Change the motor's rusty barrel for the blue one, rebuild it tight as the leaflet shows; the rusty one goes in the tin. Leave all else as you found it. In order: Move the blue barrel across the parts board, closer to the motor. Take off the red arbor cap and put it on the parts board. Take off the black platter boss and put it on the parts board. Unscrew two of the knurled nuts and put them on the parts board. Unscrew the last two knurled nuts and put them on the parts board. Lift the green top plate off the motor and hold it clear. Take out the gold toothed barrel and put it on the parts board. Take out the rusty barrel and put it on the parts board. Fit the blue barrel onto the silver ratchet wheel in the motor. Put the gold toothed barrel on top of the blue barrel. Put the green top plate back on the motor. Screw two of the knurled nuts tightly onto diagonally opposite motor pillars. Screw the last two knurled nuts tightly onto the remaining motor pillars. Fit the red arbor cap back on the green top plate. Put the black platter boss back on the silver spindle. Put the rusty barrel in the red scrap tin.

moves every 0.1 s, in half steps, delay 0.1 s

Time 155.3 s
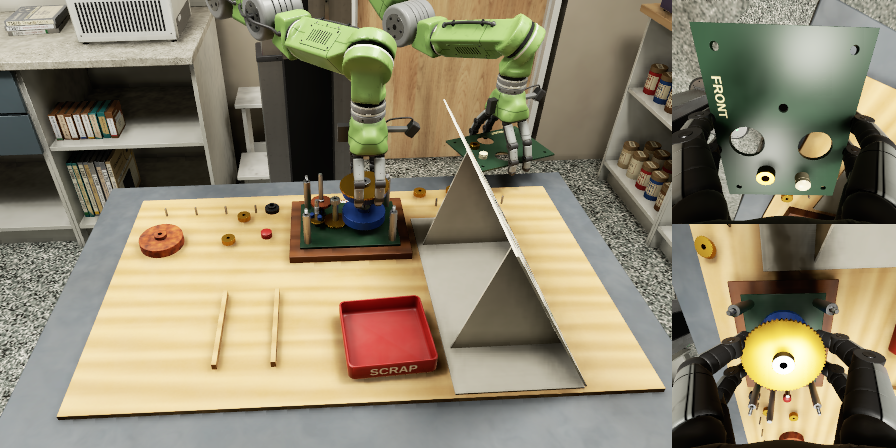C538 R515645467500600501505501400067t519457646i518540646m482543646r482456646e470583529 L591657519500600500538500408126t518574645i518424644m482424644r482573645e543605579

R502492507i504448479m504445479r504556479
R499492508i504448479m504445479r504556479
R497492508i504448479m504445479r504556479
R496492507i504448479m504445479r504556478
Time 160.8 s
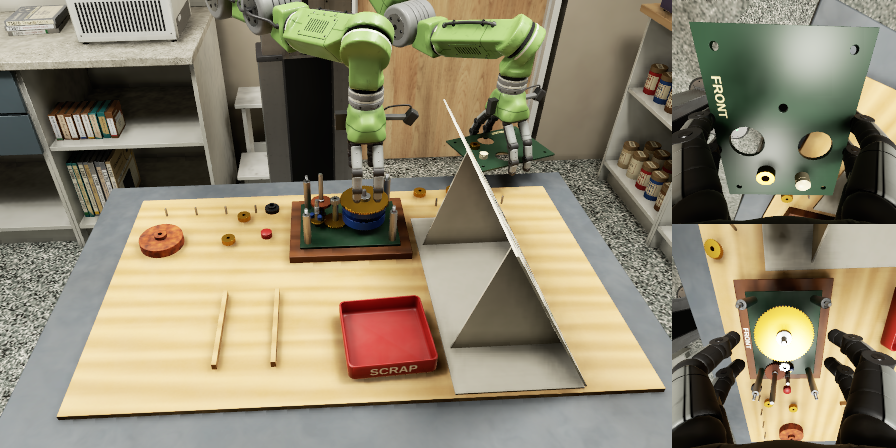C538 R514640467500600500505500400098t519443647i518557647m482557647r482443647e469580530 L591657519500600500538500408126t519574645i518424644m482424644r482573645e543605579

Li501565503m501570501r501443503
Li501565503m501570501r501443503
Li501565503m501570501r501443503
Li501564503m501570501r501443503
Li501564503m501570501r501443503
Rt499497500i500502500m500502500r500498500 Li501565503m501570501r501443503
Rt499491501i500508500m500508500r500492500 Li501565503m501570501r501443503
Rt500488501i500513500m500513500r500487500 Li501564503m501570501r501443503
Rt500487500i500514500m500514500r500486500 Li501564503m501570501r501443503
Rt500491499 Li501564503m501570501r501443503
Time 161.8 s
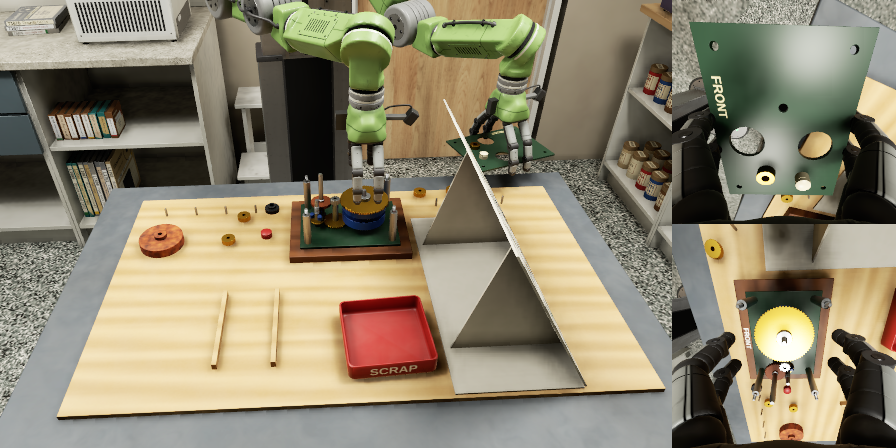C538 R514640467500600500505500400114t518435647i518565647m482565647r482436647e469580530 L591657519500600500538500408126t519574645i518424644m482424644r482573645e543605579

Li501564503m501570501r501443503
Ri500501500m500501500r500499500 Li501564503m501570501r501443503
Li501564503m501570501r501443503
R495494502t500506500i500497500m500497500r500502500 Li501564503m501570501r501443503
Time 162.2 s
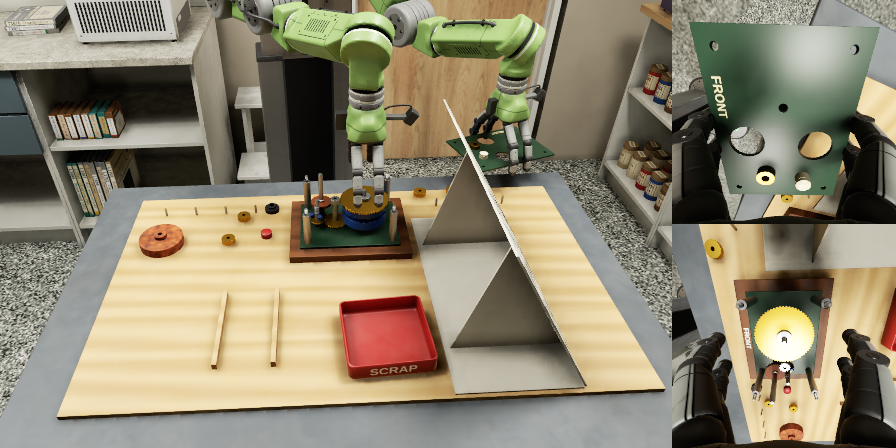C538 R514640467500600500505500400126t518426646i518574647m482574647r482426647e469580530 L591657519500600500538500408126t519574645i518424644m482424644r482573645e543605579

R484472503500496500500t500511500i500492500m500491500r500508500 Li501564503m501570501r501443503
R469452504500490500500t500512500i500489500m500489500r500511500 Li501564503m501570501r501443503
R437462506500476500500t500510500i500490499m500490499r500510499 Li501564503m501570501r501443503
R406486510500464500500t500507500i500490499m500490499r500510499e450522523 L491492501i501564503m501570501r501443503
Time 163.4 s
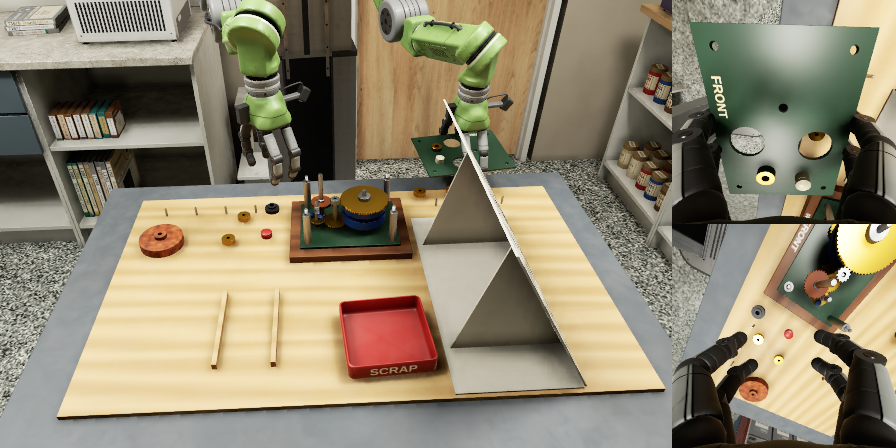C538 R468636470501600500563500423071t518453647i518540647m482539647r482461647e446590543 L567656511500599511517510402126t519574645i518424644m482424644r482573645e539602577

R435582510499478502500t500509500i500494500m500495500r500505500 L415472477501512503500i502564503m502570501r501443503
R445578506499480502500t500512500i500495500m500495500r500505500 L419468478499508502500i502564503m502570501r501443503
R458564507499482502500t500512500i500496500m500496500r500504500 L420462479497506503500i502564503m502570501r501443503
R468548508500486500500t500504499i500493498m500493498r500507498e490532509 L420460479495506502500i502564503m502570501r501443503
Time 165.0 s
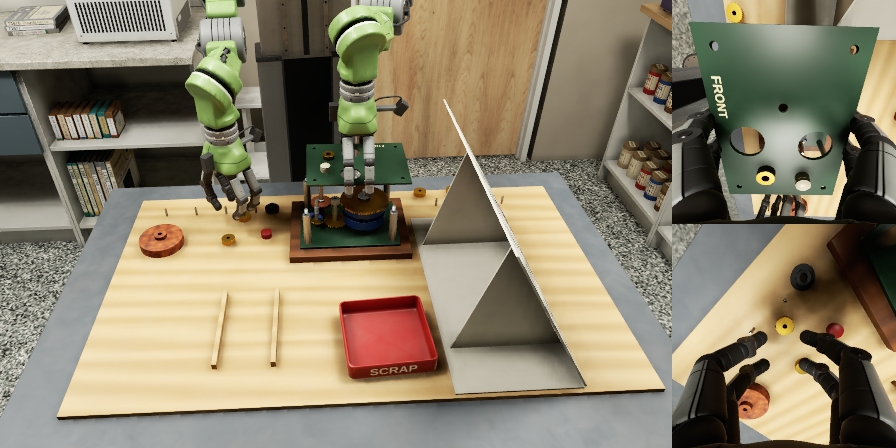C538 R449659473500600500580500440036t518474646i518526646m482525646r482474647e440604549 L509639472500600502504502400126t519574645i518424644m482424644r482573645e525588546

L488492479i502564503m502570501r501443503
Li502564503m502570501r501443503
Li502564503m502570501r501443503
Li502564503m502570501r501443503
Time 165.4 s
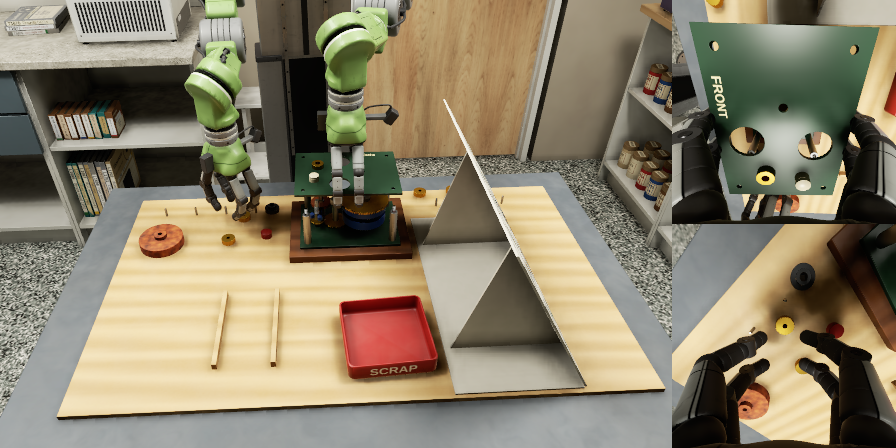C538 R449659472500600501580500440036t518474646i518526646m482526646r482474647e440604549 L505639466500600501504501400126t519574645i518424644m482424644r482573645e523586541

Li502564503m502570501r501443503
Li502564503m502570501r501443503
Li502564503m502570501r501443503
Li502564503m502570501r501443503
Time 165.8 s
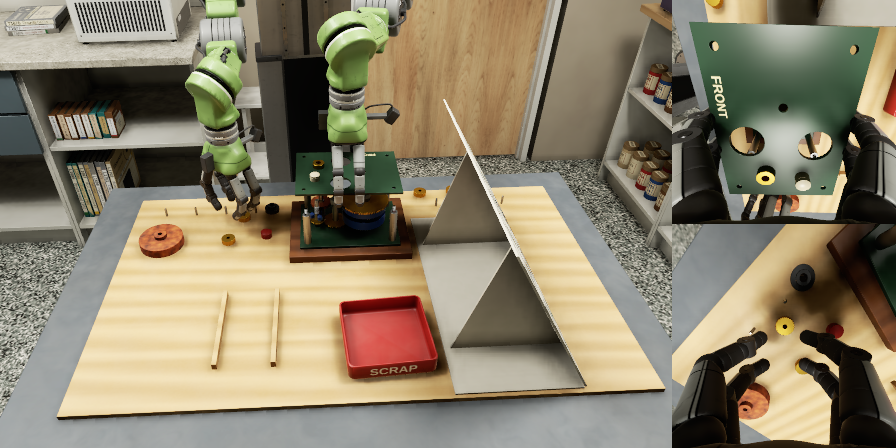C538 R449659473500600500580500440036t518474646i518526646m482526646r482474647e440604549 L506639466500600501504501400126t519574645i518424644m482424644r482573645e523586541

Li502564503m502570501r501443503
Li502564503m502570501r501443503
R503498503 L502494505i502564503m502570501r501443503
R505498504 L504494506i502564503m502570501r501443503
Li502564503m502570501r501443503
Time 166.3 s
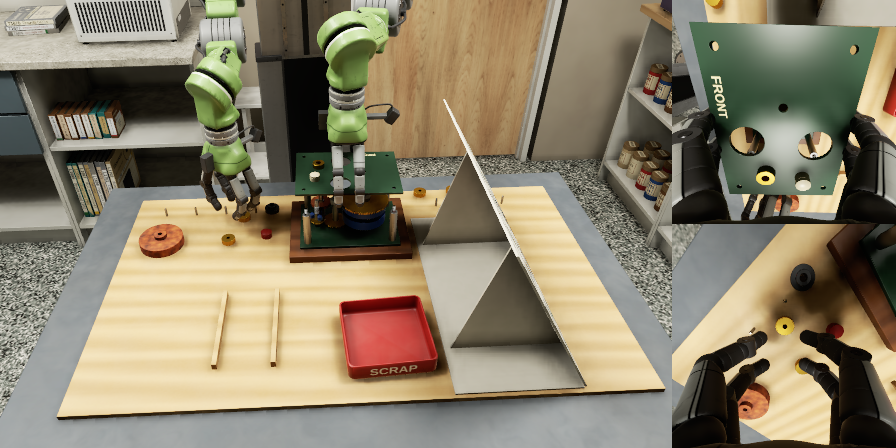C538 R449659473500600500580500440036t518474646i518526646m482526646r482474647e440604549 L506639466500600500504500400126t519574645i518424644m482424644r482573645e523586541

R501498503 Li502564503m502570501r501443503
L501494503i502564503m502570501r501443503
Li502564503m502570501r501443503
L501496503i502564503m502570501r501443503
L502502501i502564503m502570501r501443503
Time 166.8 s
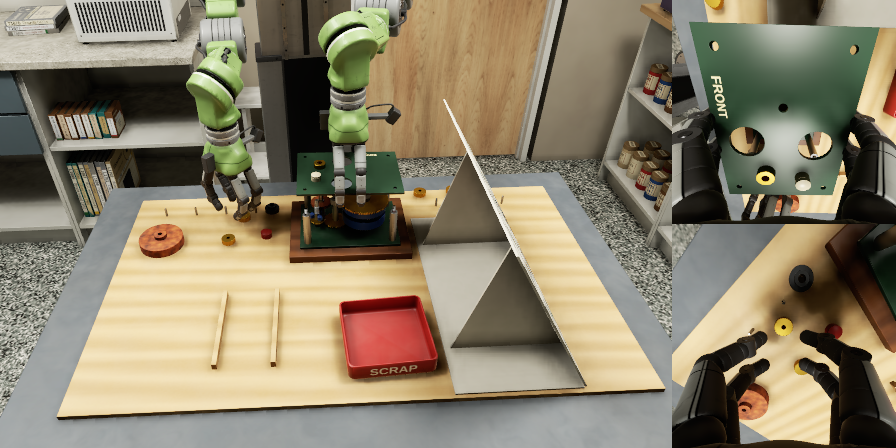C538 R450659472500600501580500440036t518474646i518526646m482526646r482474647e440604549 L506639466500600500504500400126t519574645i518424644m482424644r482573645e523587541

L503506499i502564503m502570501r501443503
L502504501i502564503m502570501r501443503
L501502503498500499500i502564503m502570501r501443503
L501502503i502564503m502570501r501443503
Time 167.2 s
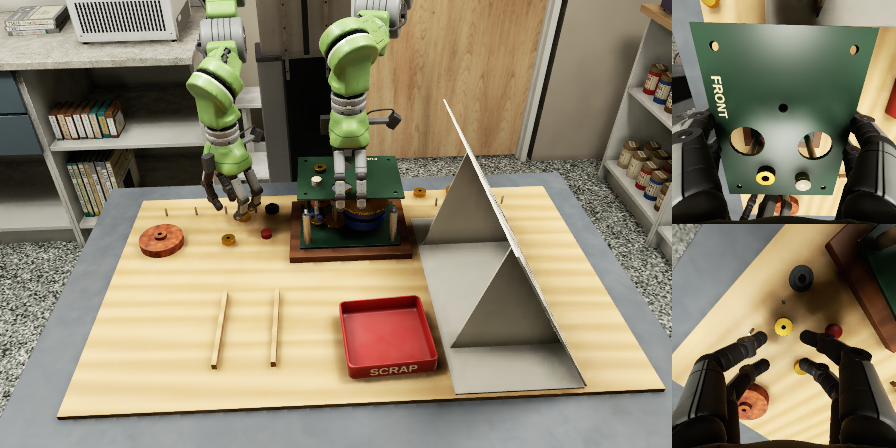C538 R450659472500600501580500440036t518474646i518526646m482526646r482474647e440604549 L507641466500600500504500400126t519574645i518424644m482424644r482573645e523587541

L501502503i502564503m502570501r502443503
Li502564503m502570501r502443503
Li502564503m502570501r502443503
Li502564503m502570501r502443503
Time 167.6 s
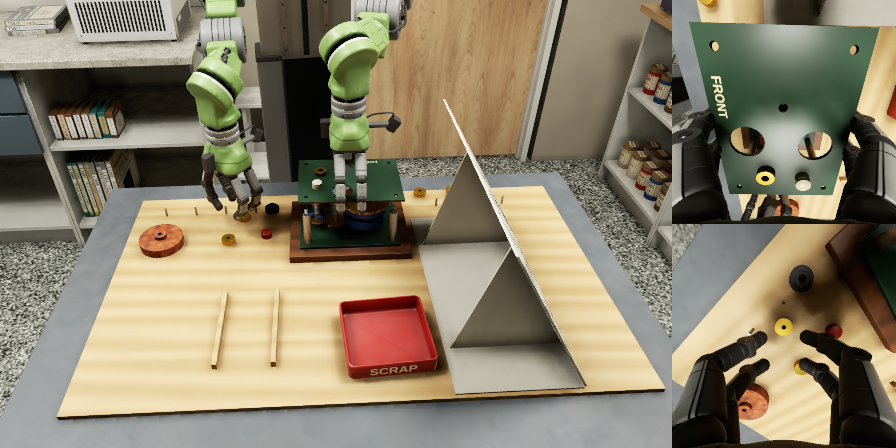C538 R450659473500600501580500440036t518474646i518526646m482526646r482474647e440604549 L507643466500600500504500400126t519574645i518424644m482424644r482573645e523588541

Li502564503m502570501r502443503
Li502564503m502570501r502443503
Li502564503m502570501r502443503
Lt499446504i502564503m502570501r502443503
Li502564503m502570501r502443503
L501494504i502564503m502570501r502443503
L501498504i502564503m502570501r502443503
L501502503i502564503m502570501r501443503
L501504503i502564503m502570501r501443503
L501504503i502564503m502570501r501443503
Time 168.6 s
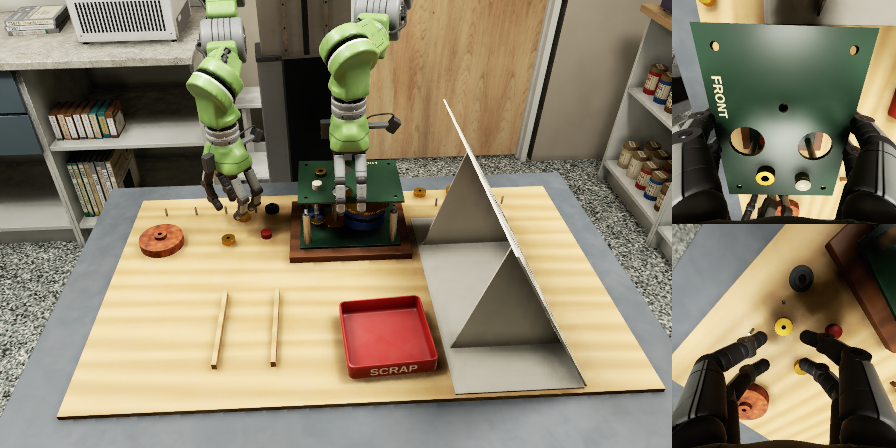C538 R450659473500600501580500440036t518474646i518526646m482526646r482474647e440604549 L507644466500600500504500400126t518574645i518424644m482424644r482573645e523589541

L501504504i502564503m502570501r501443503
L501504504i502564503m502570501r501443503
L499504502i502564503m502570501r501443503
L499504502i502564503m502570501r501443503
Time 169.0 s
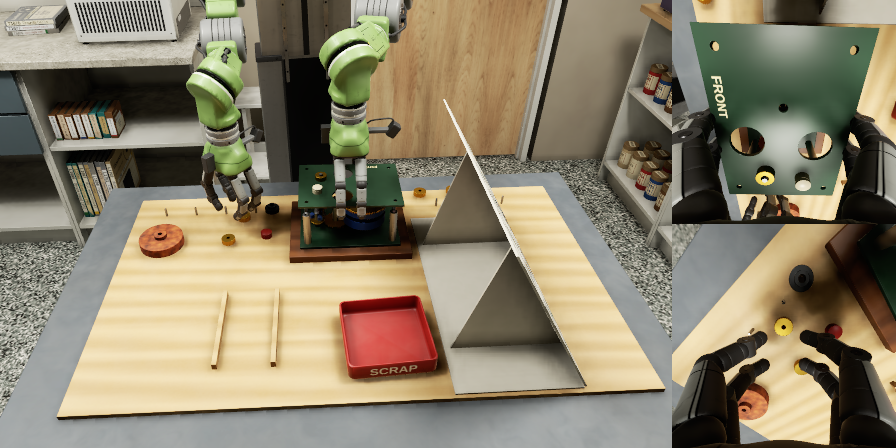C538 R450659472500600501580500440036t518474646i518526646m482526646r482474647e440604549 L507646466500600500504500400126t518574645i518424644m482424644r482573645e523590542

L501504503i502564503m502570501r501443503
L501504504i502564503m502570501r501443503
L501504504i502564503m502570501r501443503
L501504503i502564503m502570501r501443503
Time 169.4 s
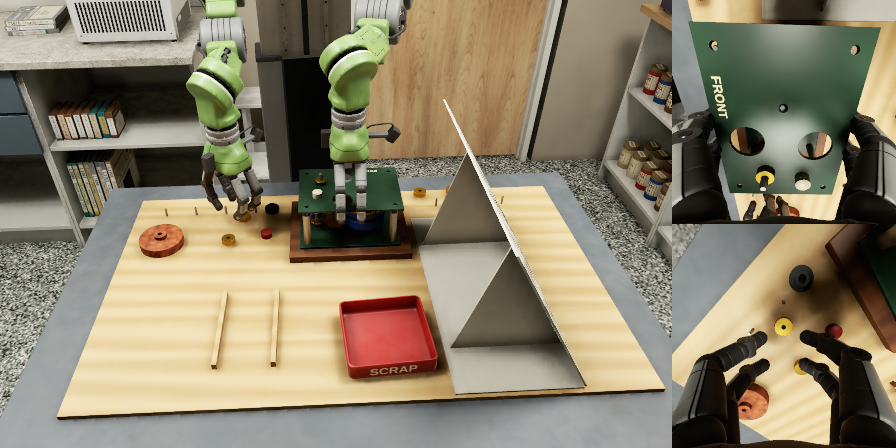C538 R450659473500600501580500440036t518474646i518526646m482526646r482474647e440604549 L507648466500600500504500400126t518574645i518424644m482424644r482573645e523591542

L501508503i502564503m502570501r501443503
L502506501i502564503m502570501r501443503
L501504503i502564503m502570501r501443503
L501500503i502564503m502570501r501443503
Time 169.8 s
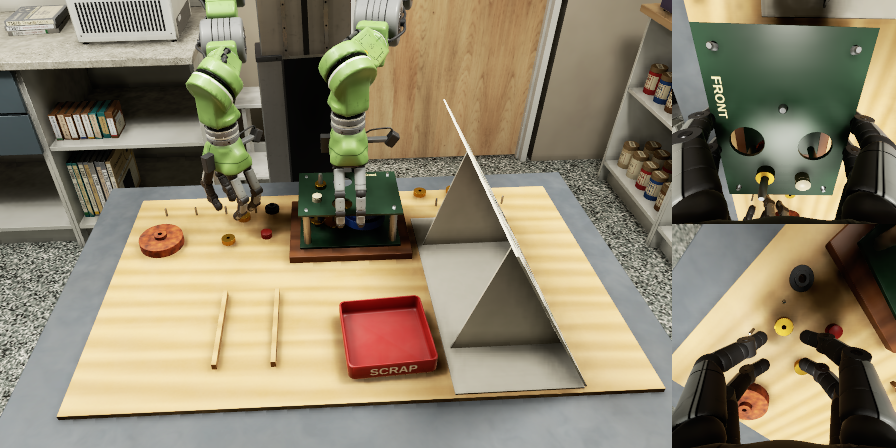C538 R450659473500600500580500440036t518474646i518526646m482526646r482474647e440604549 L506651466500600500504500400126t518574645i518424644m482424644r482573645e523592542

L501498503i502564503m502570501r501443503
Li502564503m502570501r501443503
Li502564503m502570501r501443503
Li502564503m502570501r501443503
L501500503t500465506i501542507m501546507r501463506
Lt500492503i500510504m500511504r500491503
Lt500501500i500500501m500500501r500500501
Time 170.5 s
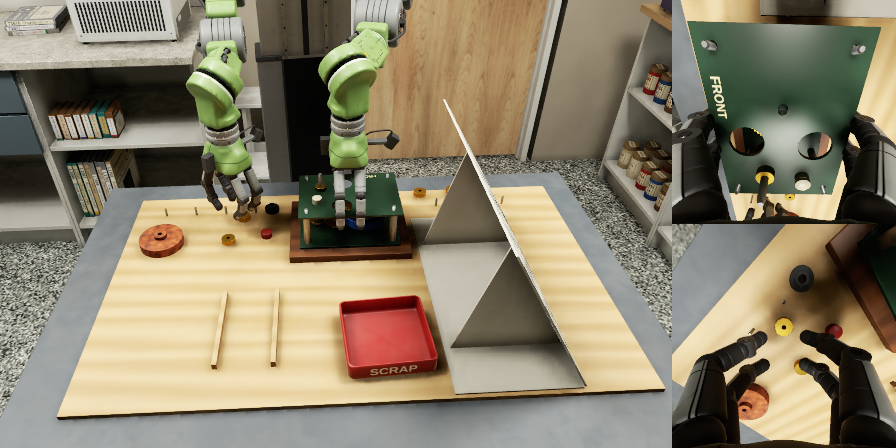C538 R450659473500600500580500440036t518474646i518526646m482526646r482474647e440604549 L506651466500600500504500400126t518574645i518423644m482423644r482573645e523592542

Lt500501500i500500501m500500501r500501501
Lt500501500i500500501m500500501r500500501
Lt500501500i500500501m500501501r500500501
Lt500505498i500498499m500498499r500503498
Lt500510495i500494496m500494496r500508495
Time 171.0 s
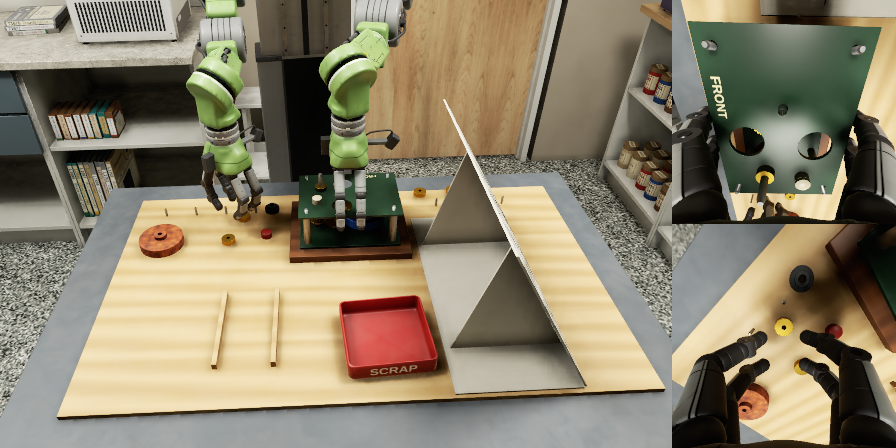C538 R450659473500600500580500440036t518474646i518526646m482526646r482474647e440604549 L506651466500600500504500400126t518578644i518418643m482418643r482579644e523592541

Lt500507496r500509494
Li500497498m500497498r500505497
Lt501500500i500501500m500501500r500501499
L501498503
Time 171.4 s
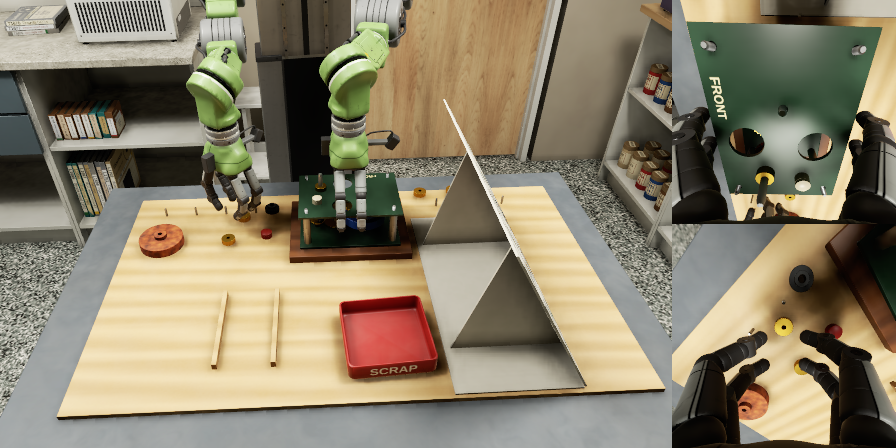C538 R450659473500600500580500440036t518474646i518526646m482526646r482474647e440604549 L507652466500600500504500400126t518586640i518414639m482414639r482586640e523592542

L501494503t500499500r500499501
L501482503t500499500
L501468503
L499452502r500499500
L501442503
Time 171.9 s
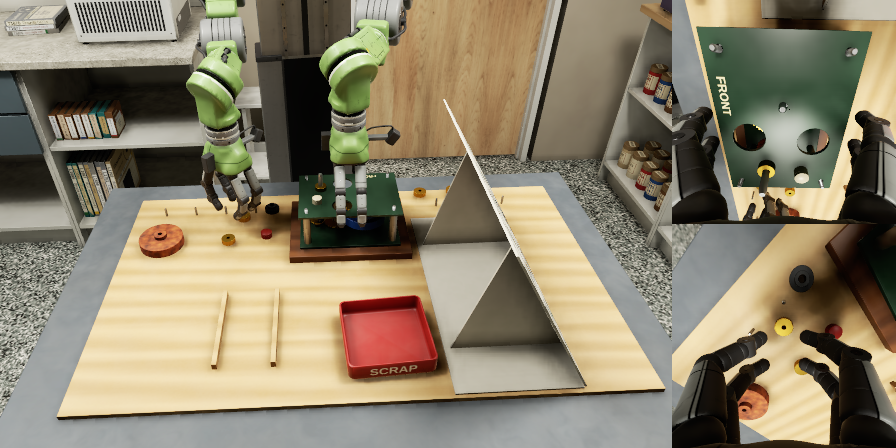C538 R450659473500600500580500440036t518474646i518526646m482526646r482474647e440604549 L507648466500600500504500400126t518585640i518415640m482416640r482585640e523591542

L501442503
L501452503
L499472502
hold
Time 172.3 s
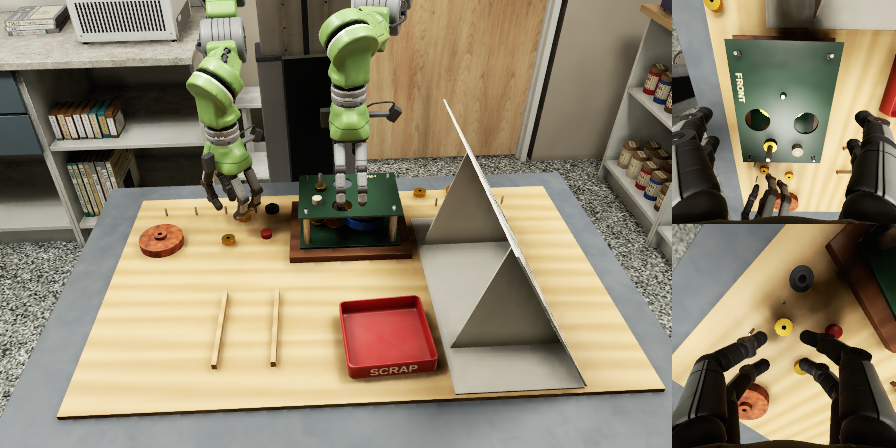C538 R450659473500600500580500440036t518474646i518526646m482526646r482474647e440604549 L507637466500600499504499400126t519585640i518415640m482416640r482584640e523586541

hold
hold
L501498503
hold
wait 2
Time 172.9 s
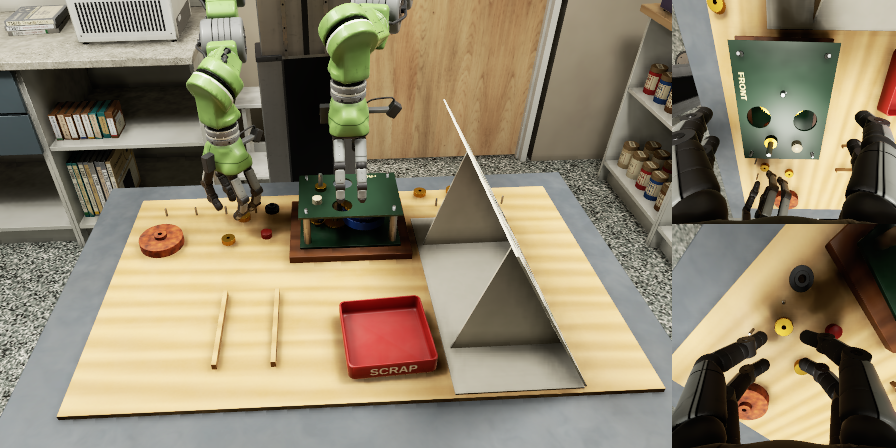C538 R450659473500600500580500440036t518474646i518526646m482526646r482474647e440604549 L507636466500600500504500400126t519585640i518415640m482416640r482584640e523585541

Lt500499501i500501501m500501501r500499501
Lt500496503i500504503m500504503r500496503
Lt500493505i500508505m500507505r500493505
Lt500491505i500509505m500509505r500491505
Li500508504m500508504
Lt500496502
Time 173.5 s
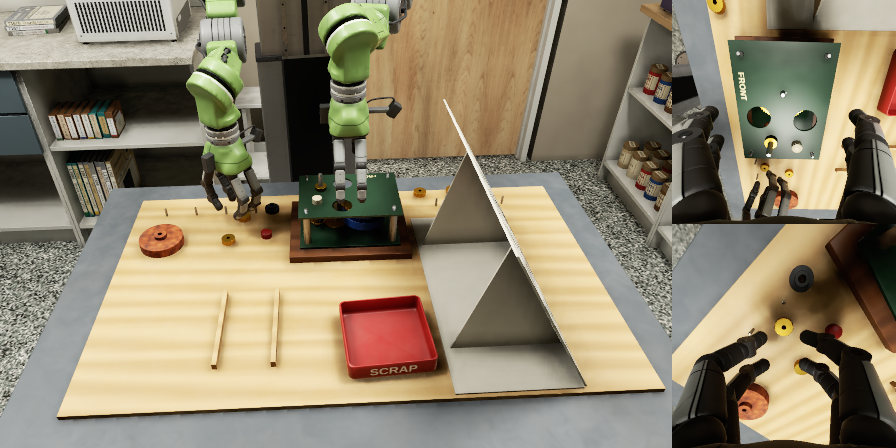C538 R450659473500600500580500440036t518474646i518526646m482526646r482474647e440604549 L507636466500600500504500400126t518578645i518421644m482421644r482579644e523585541

Lr500498501
hold
R501500503i500499500m500499500r500501500 Lt500499500i500502501m500502501r500497501
R501514503t500503500i500495499m500495499r500505499e501498498 L517498518500490500500t500493500i500508501m500508501r500492501e508512513
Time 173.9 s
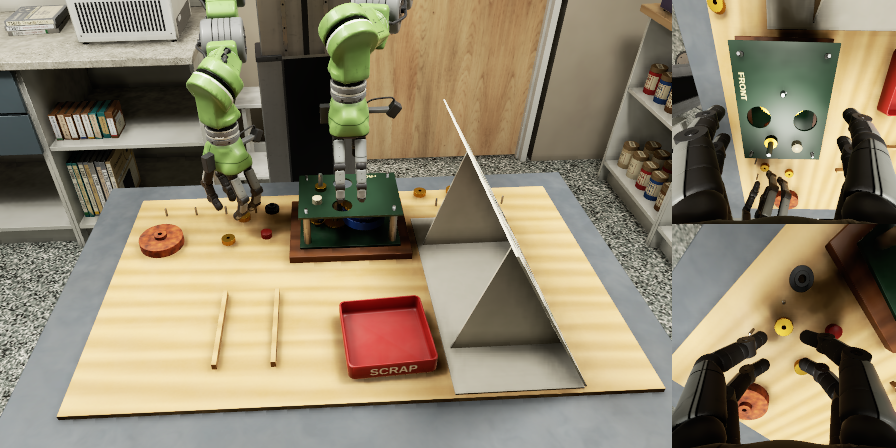C538 R450659473500600500580500440036t518474646i518526646m482526646r482474647e440604549 L507636466500600500504500400126t518574647i518426646m482426646r482575646e523585541

R502536505t500500501i500499500m500500501r500501500 L541498541500476500500t500488499i500513500m500513500r500487500
R502542505t500504499i500493498m500493498r500507498 L561500563500464500500t500489500r500489500
R502532505497500501500t500499500i500501500m500502500r500499500 L571500575500456500500t500491499i500510499m500510499r500490499
R501516504i500502501 L578500580502452501500t500494500i500511500m500511500r500489500
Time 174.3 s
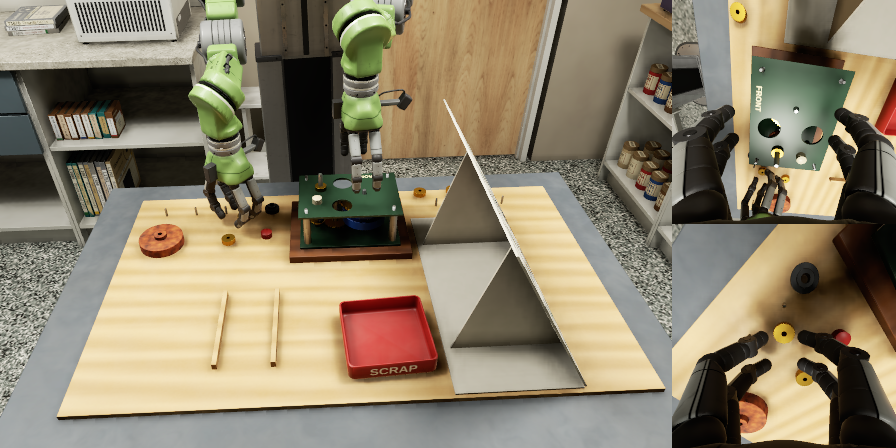C538 R450665473500600501580500440031t518476647i518523646m482523646r482477646e440605549 L514636473500600499519499402109t518563647i518438647m482438647r482562647e527588548

R501506504t500499501e500502500 L581500578502450501500t500495500i500512500m500512500r500488500e529514569
Rr500498501e501496498 L584512569503452499500t500495500i500512500m500512500r500488500e526522560
R500500500e501494498 L588530558503452499500t500493500i500512500m500512500r500488500e523524550
L590548539503456499500t500492500i500512500m500512500r500488500
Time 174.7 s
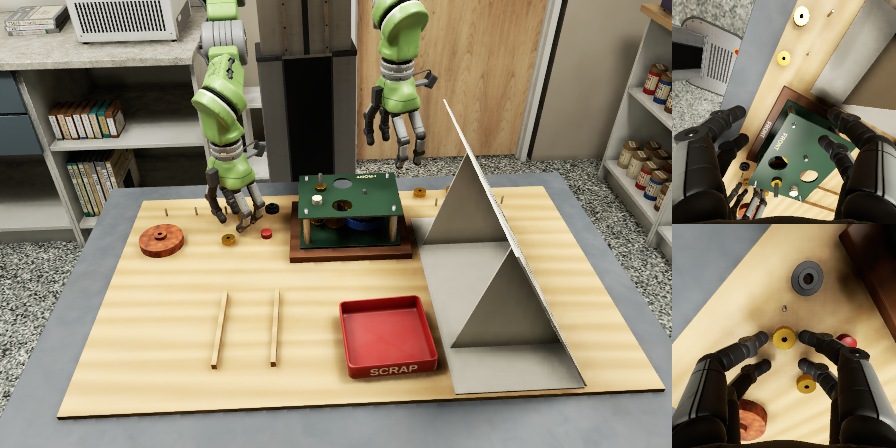C538 R450667473500600500580500440033t518476647i518524647m482525646r482476646e440606550 L531637489500600499552499415089t518556647i518451647m482451647r482549647e533592564

L588562522503460499500t500491500i500512500m500512500r500488500
L583570510503466499500t500491500i500512500m500512500r500488500
L580568506500468500500t500491500i500512500m500512500r500488500
L566556506499474497500t500491500i500505500m500505500r500495500
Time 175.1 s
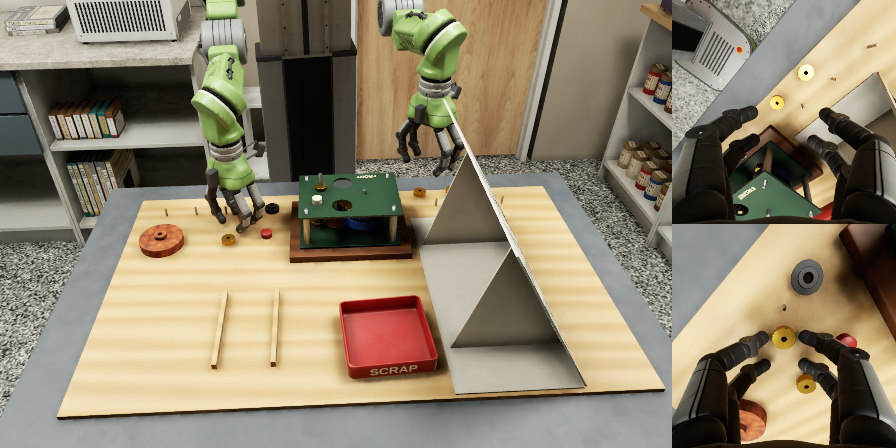C538 R450668473500600500580500440033t518476647i518524647m482525646r482475647e440605550 L549649494500600500575501434064t518545647i518465647m482465647r482536647e537597569

L551542505499478497500t500488500i500505500m500505500r500495500
L530524504499486497500t500488500i500503500m500503500r500496500
L511510504t500499499i500504499m500504499r500496499
Lt500488497i500521494m500521494r500479494
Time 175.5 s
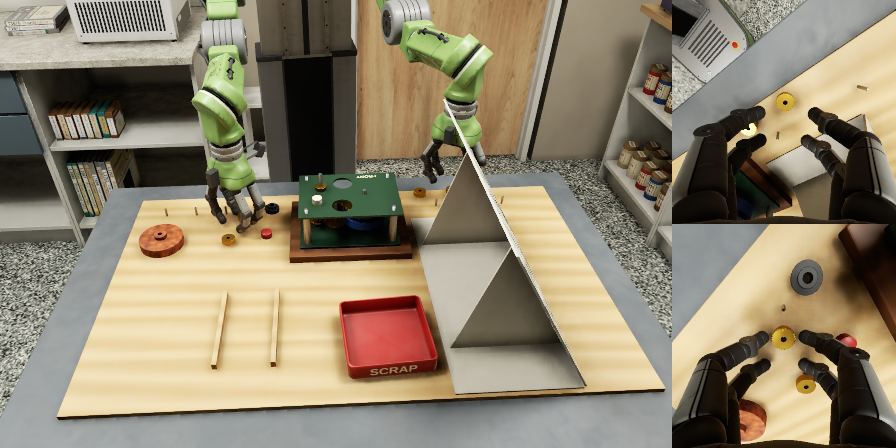C538 R450668473500600500580500440033t518476647i518524647m482525646r482475647e440605550 L560658494500600501584501446047t518534647i518471647m482471647r482529647e540601569

Lt500497500i500501500m500501500r500499500
Lt500488498i500514496m500513496r500486496
Lt500501502i500490503m500490503r500510503
hold
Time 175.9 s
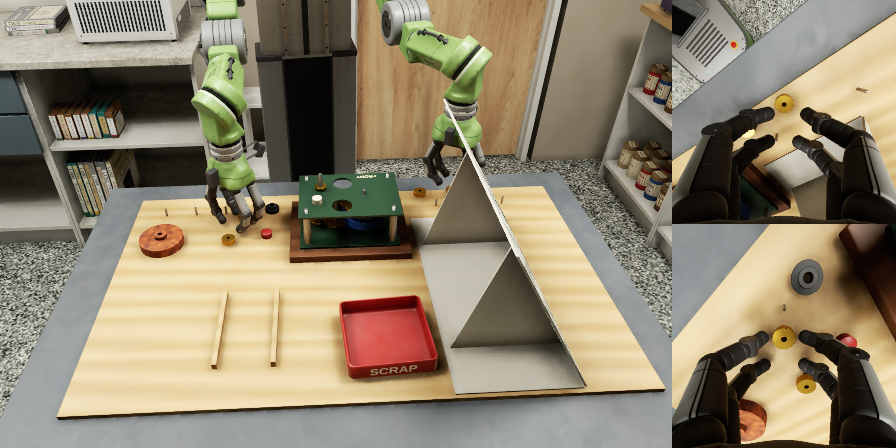C538 R450668473500600500580500440033t518476647i518524647m482525646r482475647e440605550 L561659495500600500585500447027t518525645i518481645m482481645r482519645e540601569

hold
hold
Lm500499500
L498498499
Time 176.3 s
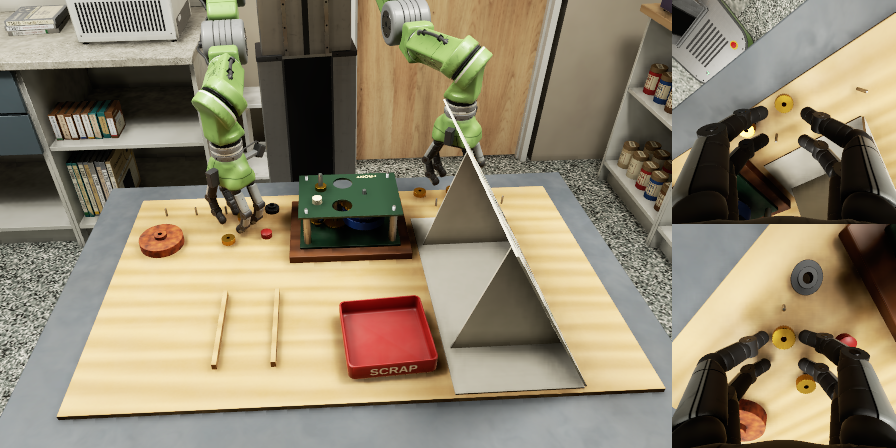C538 R450668473500600500580500440033t518476647i518524647m482525646r482475647e440605550 L561659495500600500585500447036t518526647i518474647m482474647r482526647e540601569

R500500500
hold
hold
hold
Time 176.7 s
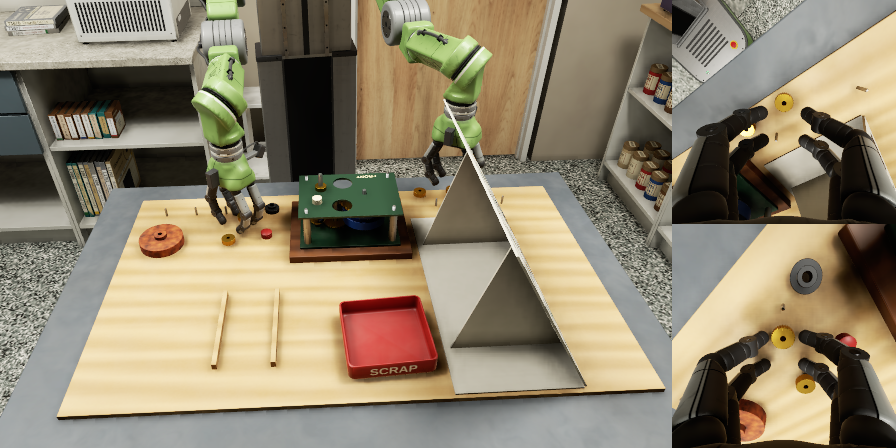C538 R450668473500600500580500440033t518476647i518524647m482525646r482475647e440605549 L560659494500600500585500447036t518526647i518474647m482474647r482526647e540601569

Rt500505500i500495500m500497501r500504500 L499522502t500499500i500502500m500501500r500498500
Rt500506500i500494500m500492501r500510500 L501542503
R499490502t500506500m500489500r500507500 L501542503
R499480502t500506500i500494500m500494500r500506500 L499530502
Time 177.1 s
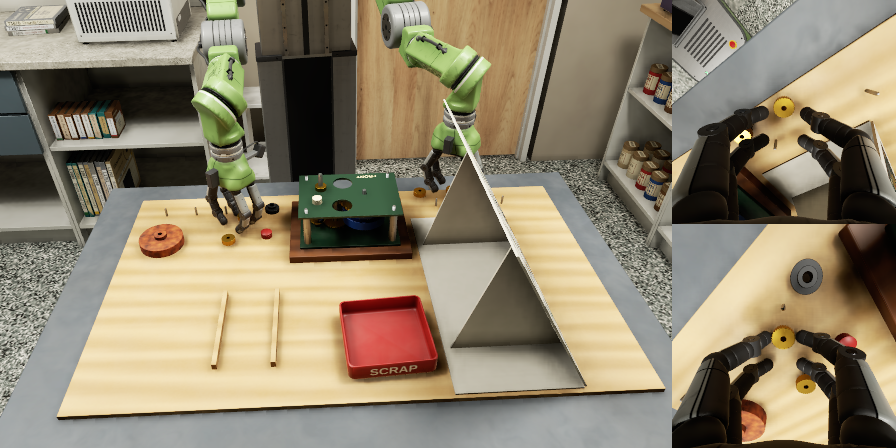C538 R450668473500600500580500440024t518480647i518520647m482521647r482481647e440605550 L561665494500600500585500447034t518525647i518475647m482475647r482525647e540603568

R499470502t500502499i500497499m500498499r500502499 L499516504
R503462503500502500500t500516493i500476489m500480490r500522490
R515446505500518500500t500529484i500458474m500462476r500538476
R526432509500534500500t500537476i500450463m500456466r500544466
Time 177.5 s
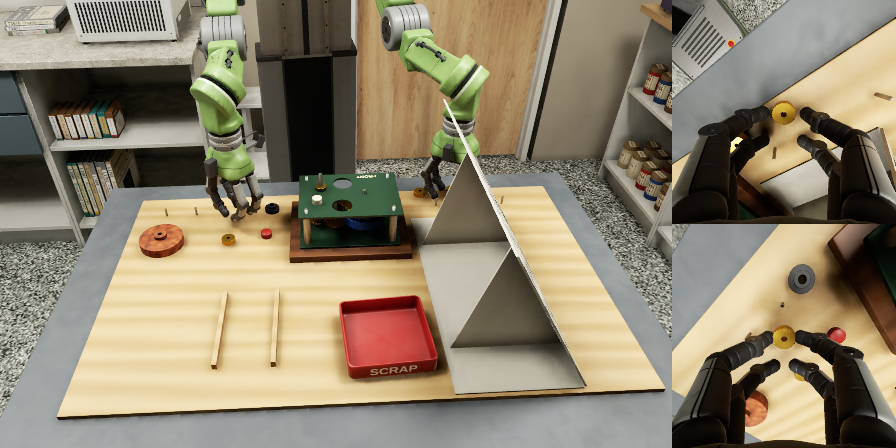C538 R451661473500600500578500438020t518483647i518518646m482507642r482493643e440603550 L561668494500600500585500447033t518525647i518476647m482475647r482524647e540604569

R537420510500546500500t500537476m500464472r500536472
R545414511503554499500i500450464r500536472e514468490 Le501498498
R552416514503560499500t500537476i500449462m500464471r500536471
R558424516500566500500t500537477r500537471
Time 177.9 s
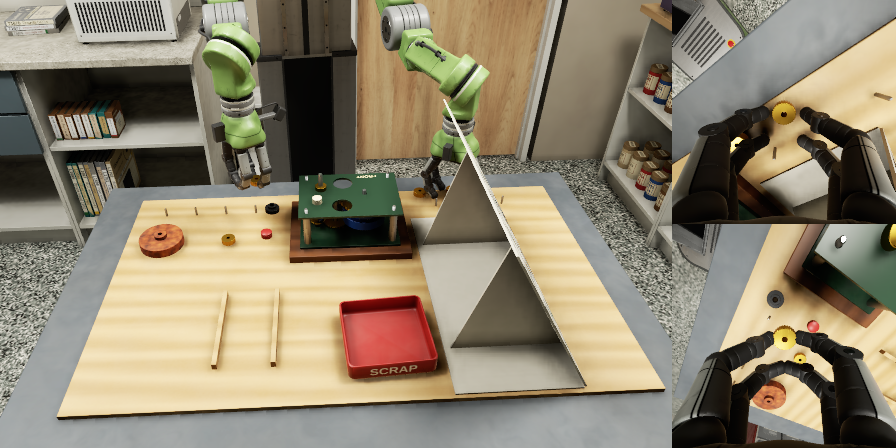C538 R459644475500600500552500415018t518484645i518518646m482505641r482496641e442596550 L561668494500600500585500447033t518525647i518476647m482475647r482524647e540604569

R569444520500576500500e520462496
R577466522501586498500e525480496
R573488521501584498500e523490495
R561504519501574498500e520496498
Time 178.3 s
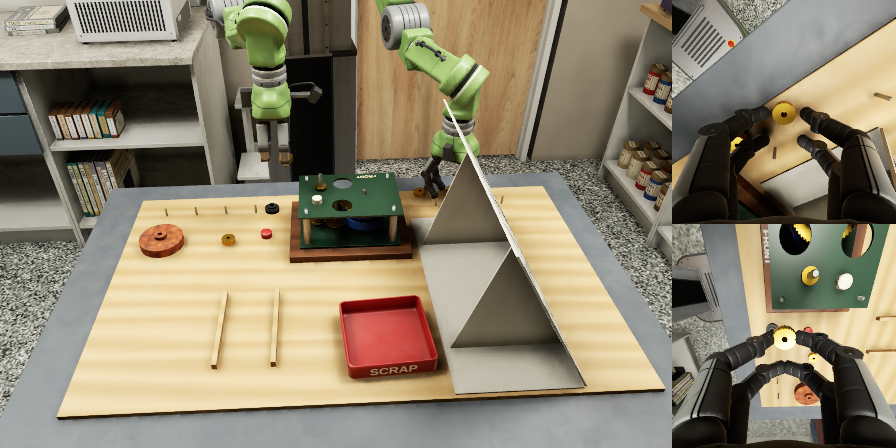C538 R474634479500600499498499400018t518484645i518518646m482505641r482496641e446589549 L561668494500600500585500447033t518525647i518476647m482475647r482524647e540604569

R540520512501546498500e513506498
R519530506e507516498 Le501500498
R503522503 L497498501
hold
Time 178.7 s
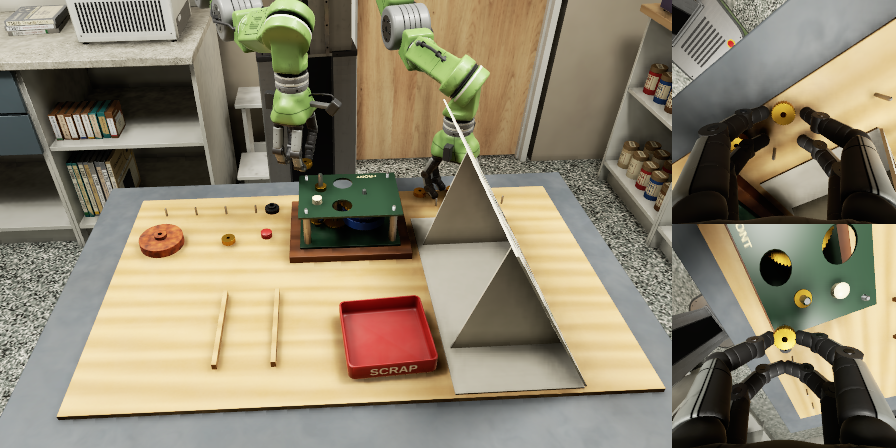C538 R482638481499600500470500404018t518484645i518518646m482505641r482496641e449590549 L561668494500600500585500447033t518525647i518476647m482475647r482524647e540604569

hold
hold
hold
Lt500494500i500506500m500506500r500494500
Lt500489500m500511500
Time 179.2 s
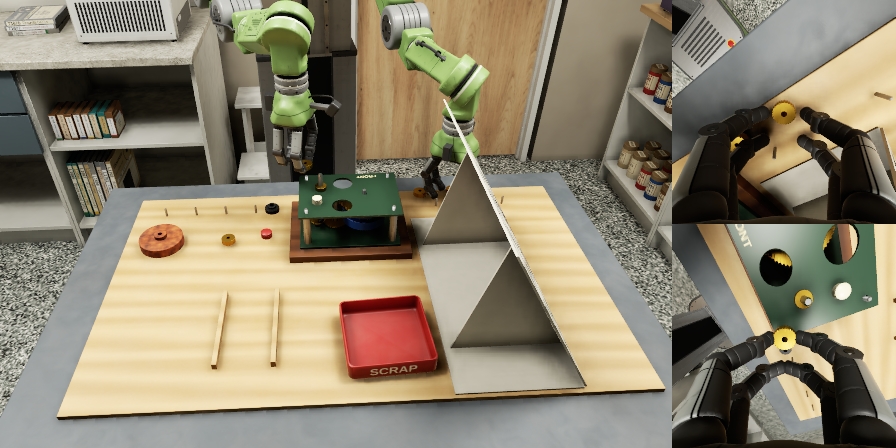C538 R482639481500600500471500404018t518484645i518518646m482505641r482496641e449591549 L561668494500600500585500447033t518525647i518476647m482475647r482524647e540604569

Lt500494500
Lt500494500i500506500m500505500r500494500
Lt500492497i500511497m500509497r500490497
Lt500476489i500532484m500528485r500470485
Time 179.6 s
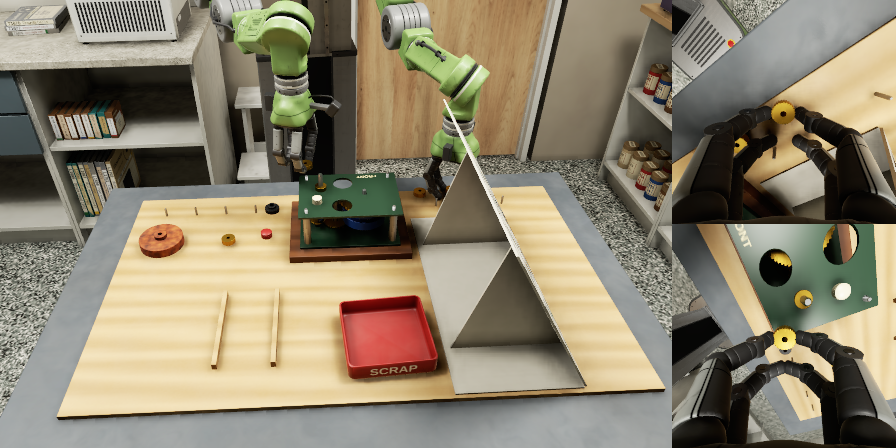C538 R482639481500600500471500404018t518484645i518518646m482505641r482496641e449591549 L561668494500600500585500447022t518518648i518480648m482485647r482517647e540604569

Lt500465479i500546469m500542471r500458471
Lt500469482i500544472m500531478r500469479
L499494502t500472485i500539477m500524484r500476485
L499484502t500474486i500537479m500522486r500478486
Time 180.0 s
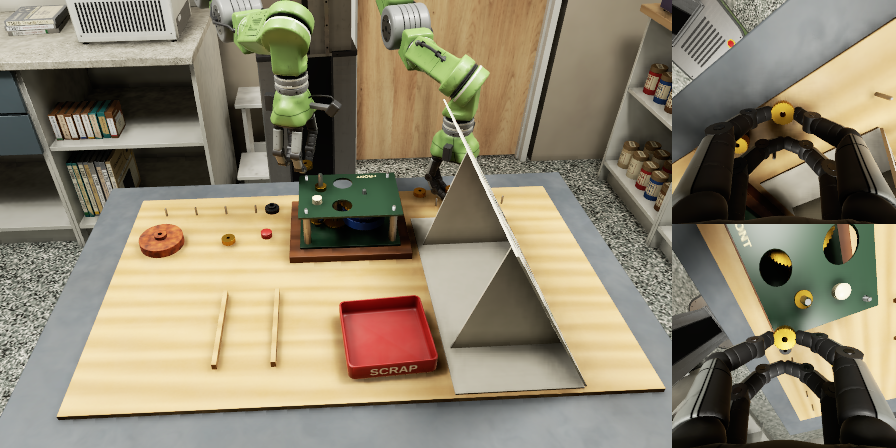C538 R482639481500600500471500404018t518484645i518518646m482505641r482496641e449591549 L561668494500600500585500447018t518515646i518481647m482496642r482505642e540604569

L499472502t500475487i500537480m500521487r500478487
L497462501i500536480r500479487
L487448500
L469432498e495478496
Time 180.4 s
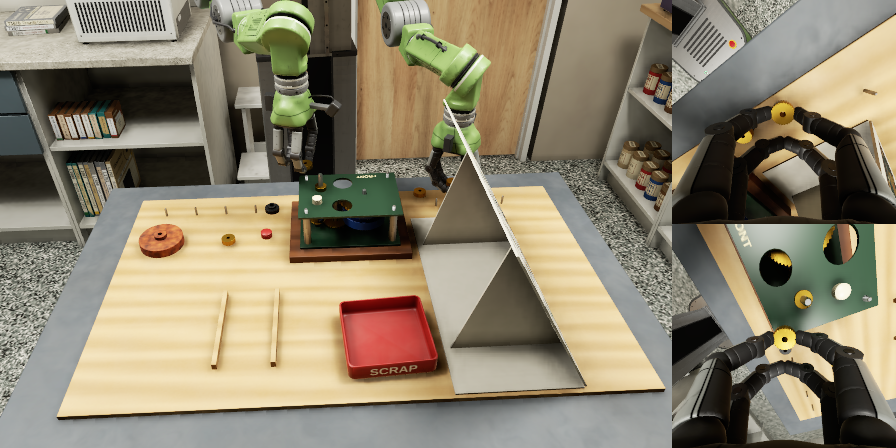C538 R482639481500600500471500404018t518484645i518518646m482505641r482496641e449591549 L560661494500600500585500447018t518515646i518481647m482496642r482506642e540602569

L448426497500502500500e491478497
L428430494502504501500
L416436492502504501500
L412440487
